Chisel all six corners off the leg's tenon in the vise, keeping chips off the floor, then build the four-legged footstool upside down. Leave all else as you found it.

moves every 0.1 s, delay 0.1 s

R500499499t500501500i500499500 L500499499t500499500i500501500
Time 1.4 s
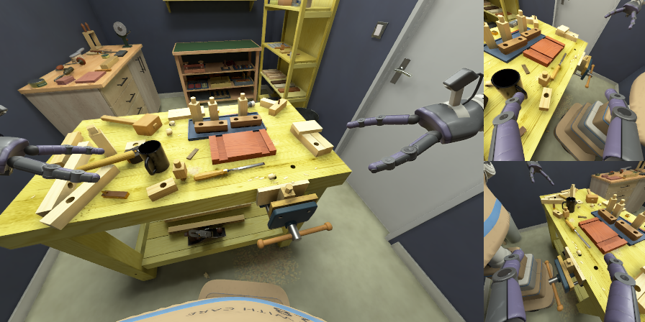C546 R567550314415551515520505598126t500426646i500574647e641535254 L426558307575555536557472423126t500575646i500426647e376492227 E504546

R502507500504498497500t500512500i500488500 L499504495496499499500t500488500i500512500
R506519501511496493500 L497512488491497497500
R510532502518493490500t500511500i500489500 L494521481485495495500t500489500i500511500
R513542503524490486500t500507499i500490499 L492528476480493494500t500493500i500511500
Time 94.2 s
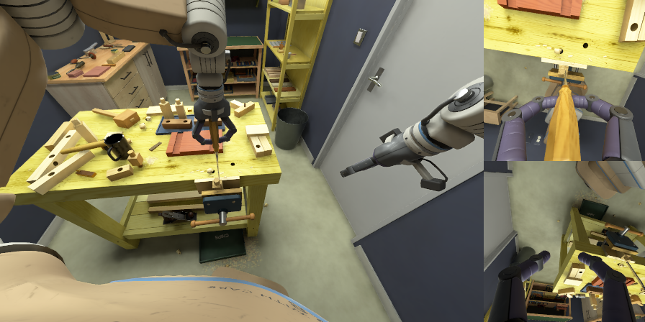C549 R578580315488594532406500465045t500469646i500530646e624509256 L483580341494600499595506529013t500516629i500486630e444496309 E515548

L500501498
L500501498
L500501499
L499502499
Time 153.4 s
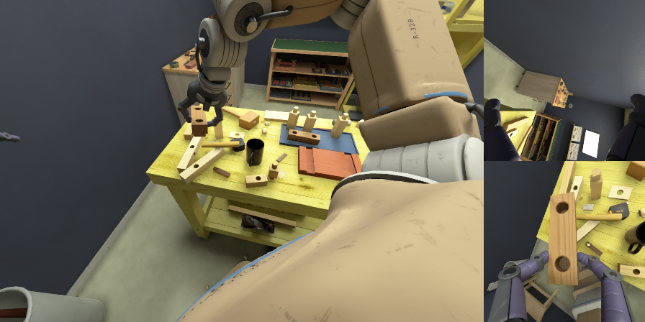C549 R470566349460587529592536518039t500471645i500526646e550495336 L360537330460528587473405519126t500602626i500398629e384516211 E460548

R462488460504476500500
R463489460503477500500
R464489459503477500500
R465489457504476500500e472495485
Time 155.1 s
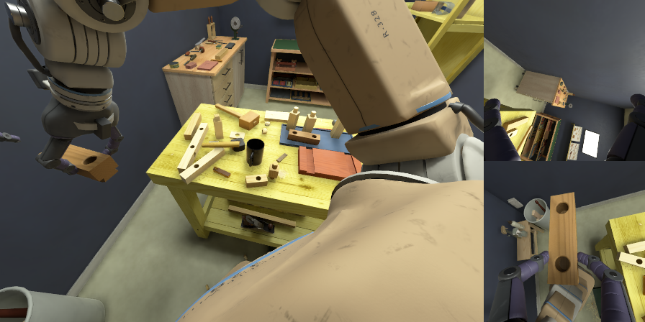C549 R429556301448585497538526589039t500471645i500526646e519490318 L360537330460528587473405518126t500602626i500398629e384516212 E460548

R504500502
hold
hold
hold
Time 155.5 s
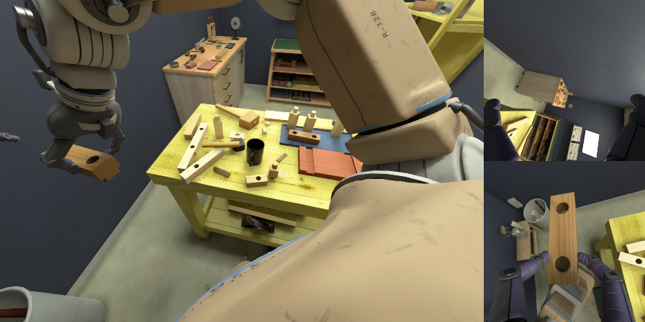C549 R430556302448585497538526589039t500471645i500526646e520490319 L360537330460528587473405518126t500602626i500398629e384516212 E460548

B498501497
B491503487
B480506470
B468509453
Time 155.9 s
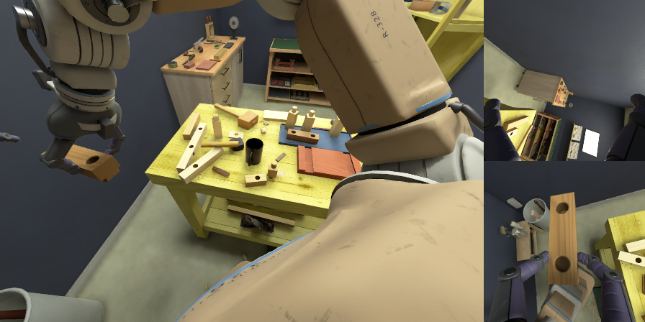C549 R430556302448586497538526589039t500471645i500526646e520490318 L360537330461528587473405519126t500602626i500398629e385516211 E460548

B461512442
B455514434
B455515434
B458514439
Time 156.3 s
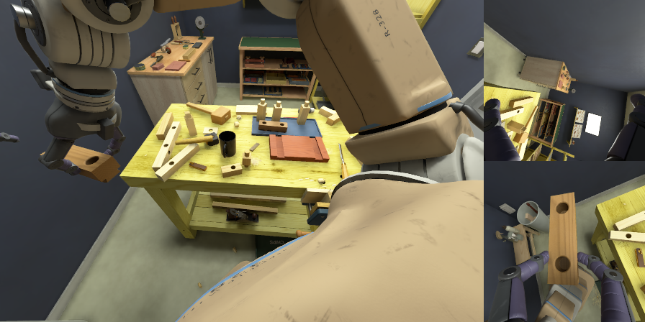C549 R430556301448585497538526589039t500471645i500526646e520490319 L360536329460528587474405518126t500602626i500398629e384516211 E460548

B466511450
B476507464
B488503481
B497501492
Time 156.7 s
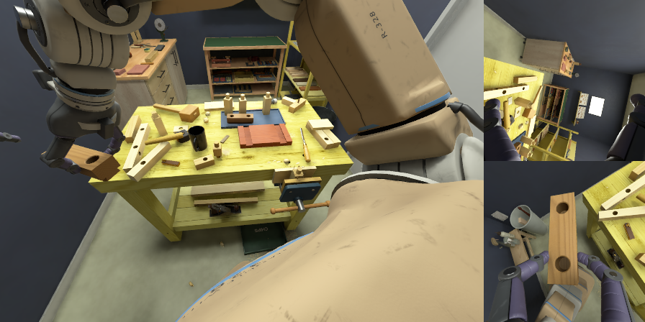C548 R429556303448585497538526589039t500471645i500526646e519490320 L359536330460528587473405518126t500602626i500398629e384516213 E460548

B503501490
B505502481
B507503471
B509504462
